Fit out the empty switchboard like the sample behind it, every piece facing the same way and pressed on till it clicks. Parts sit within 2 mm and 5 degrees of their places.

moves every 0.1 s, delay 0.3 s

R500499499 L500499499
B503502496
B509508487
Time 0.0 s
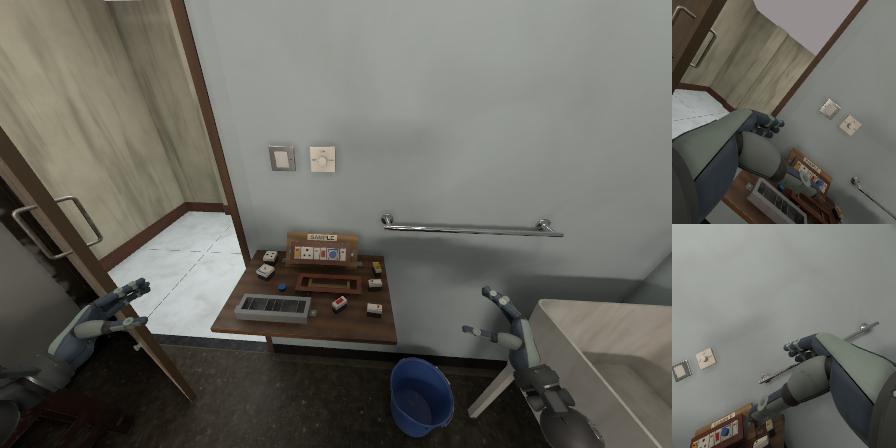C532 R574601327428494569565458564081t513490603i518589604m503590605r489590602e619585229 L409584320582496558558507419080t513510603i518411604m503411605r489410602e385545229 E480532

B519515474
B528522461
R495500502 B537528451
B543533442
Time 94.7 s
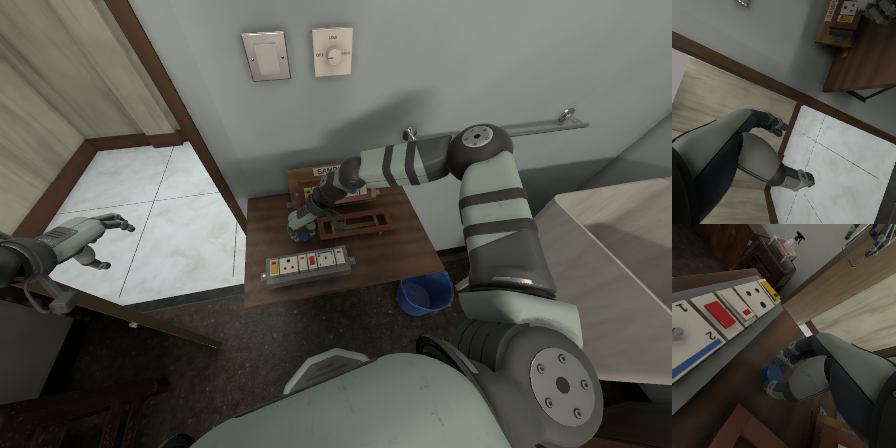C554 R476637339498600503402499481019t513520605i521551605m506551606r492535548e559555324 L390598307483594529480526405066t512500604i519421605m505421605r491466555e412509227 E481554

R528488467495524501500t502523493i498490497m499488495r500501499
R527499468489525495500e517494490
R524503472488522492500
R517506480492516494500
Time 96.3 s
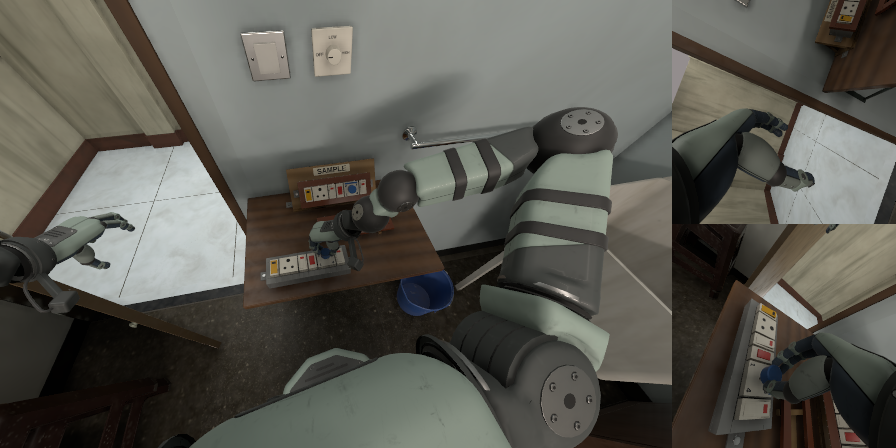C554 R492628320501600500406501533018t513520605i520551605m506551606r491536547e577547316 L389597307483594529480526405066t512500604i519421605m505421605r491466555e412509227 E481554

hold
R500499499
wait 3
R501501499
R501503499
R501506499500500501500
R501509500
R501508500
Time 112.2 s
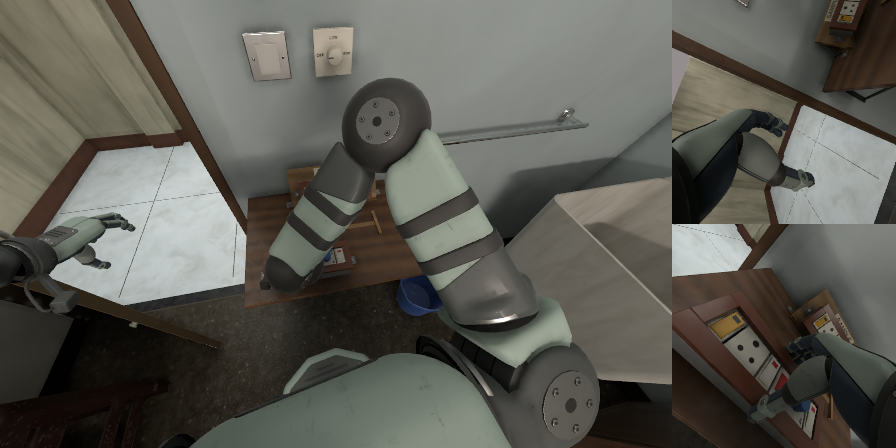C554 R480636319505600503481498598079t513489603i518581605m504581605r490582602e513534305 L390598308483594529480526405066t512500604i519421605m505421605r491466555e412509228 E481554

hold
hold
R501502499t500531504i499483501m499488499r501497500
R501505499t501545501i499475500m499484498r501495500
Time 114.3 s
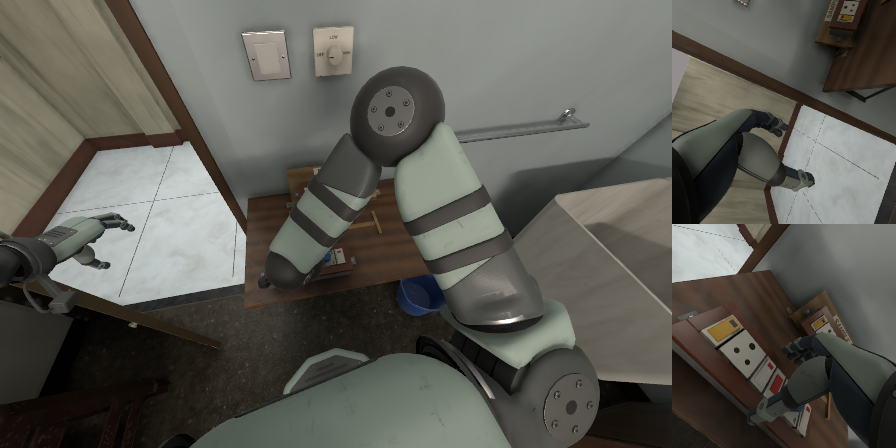C554 R481628319504600507480494598081t513487602i517583605m503583605r489583602e519527302 L390597307483594529480526406066t512500604i519421605m505421605r491466555e412509227 E481554

R542482539504486498500t500492495i500510494r500510494e591507517
R545484536504487498500t500496497e598518509
R548483529505487498500t500500499
R550483523505487498500t500502501m500501499
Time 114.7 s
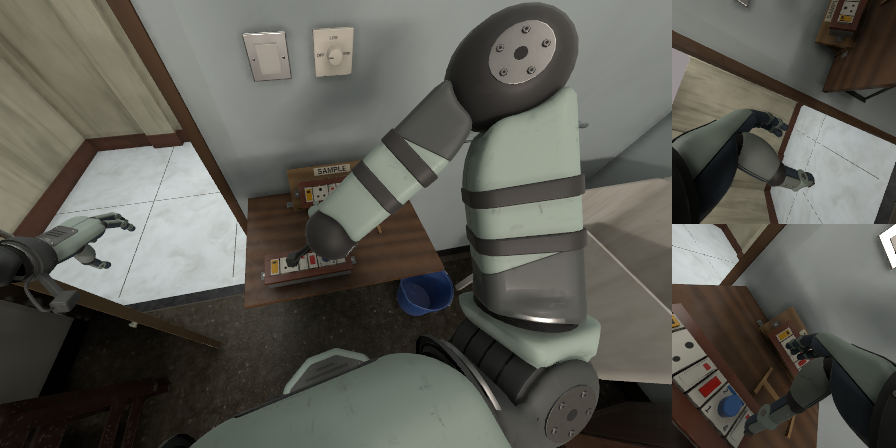C554 R494614332502598518464484592081t513477596i518597600m503598601r489598598e551523307 L390597308483594529480526405066t512500604i519421605m505421605r491466555e412509227 E481554

R553482519505487498500t500503502
R555482518505487497500
R552483521505486497500
R547483524505486497500e539558473
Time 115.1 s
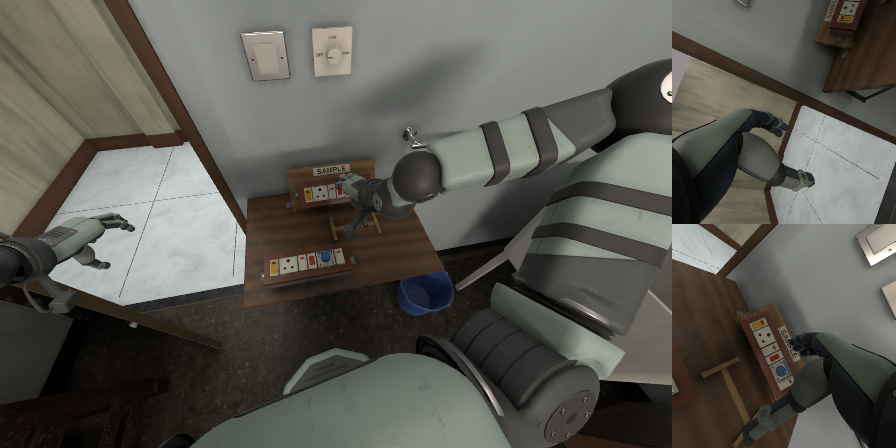C554 R512608344500597523448480583081t513475594i517601597m504601599r489602595e584533304 L389597307483594529480526405066t512500604i519421605m505421605r491466555e411509227 E481554

R536487520504490497500e521542484
R524492513503494497500
R511495506
R503497501501499499500
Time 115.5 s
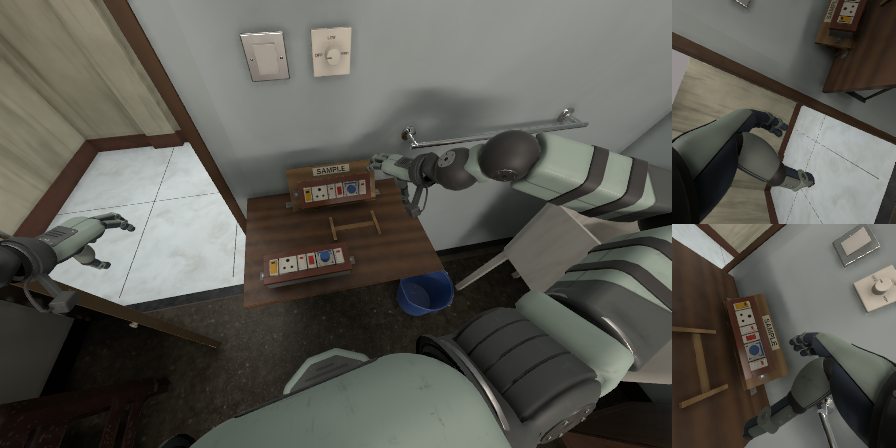C554 R536600355497595530431476568081t513478596i517601597m504601598r489602595e612562288 L389597308483594529480526405066t512500604i519421605m505421605r491466555e411510228 E481554

hold
hold
hold
hold
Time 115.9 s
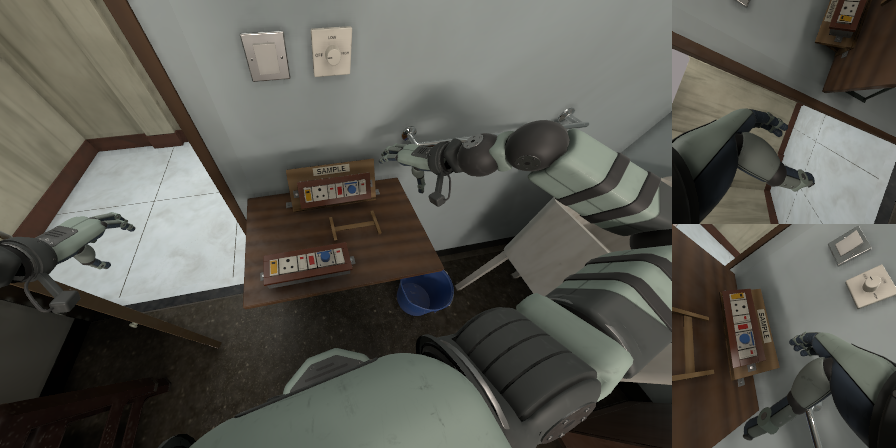C554 R541598357498595532427477565081t513478596i517601597m504601598r489602595e614564286 L389597308483594529480526405066t512500604i519421605m505421605r491466555e411509227 E481554

R499499498
R498499498
hold
hold
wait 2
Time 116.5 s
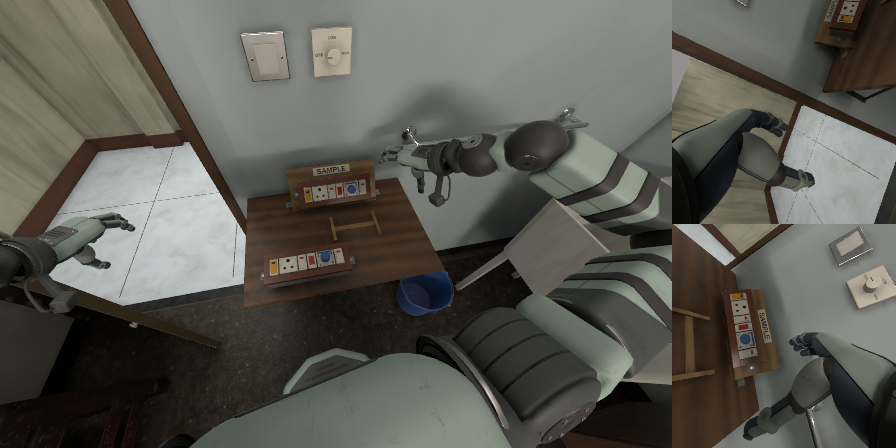C554 R540598357498595532427477565081t513478596i517601597m504601598r489602595e613564287 L389597308483594529480526405066t512500604i519421605m505421605r491466555e411509227 E481554

hold
hold
hold
hold
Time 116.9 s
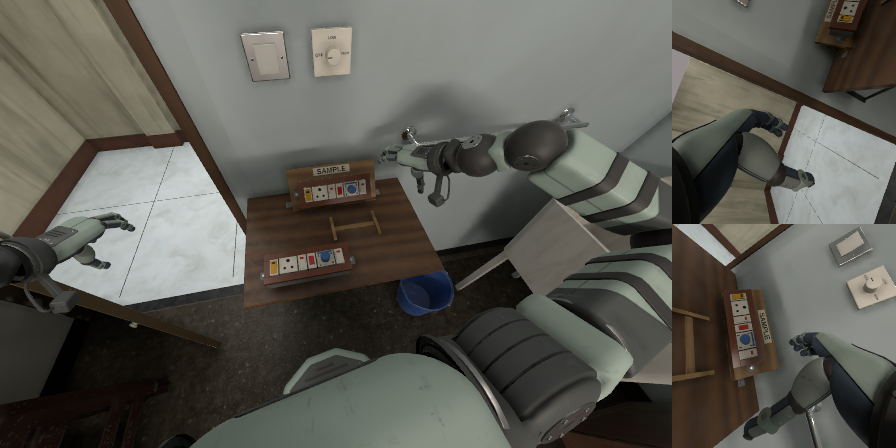C554 R540598357498595532427477565081t513478596i517601597m504601598r489602595e613563287 L389597308483594529480526405066t512500604i519421605m505421605r491466555e411509227 E481554

hold
hold
hold
hold
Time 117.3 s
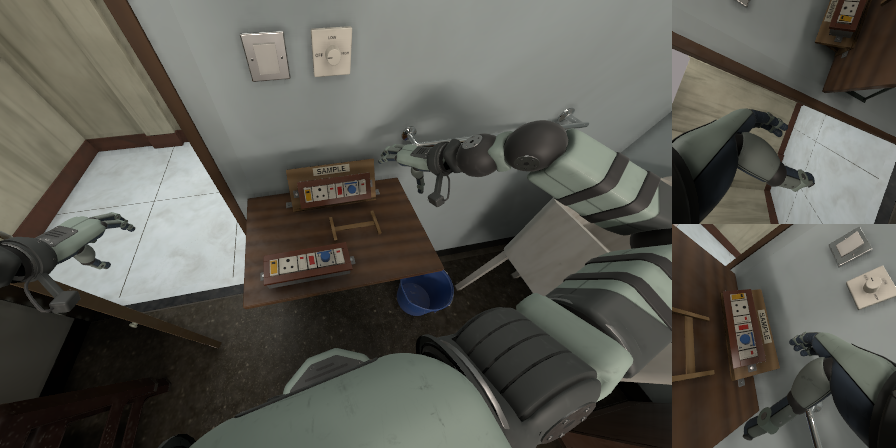C554 R540598357498595532427477565081t513478596i517601597m504601598r489602595e613563287 L389597308483594529480526405066t512500604i519421605m505421605r491466555e411509227 E481554

done
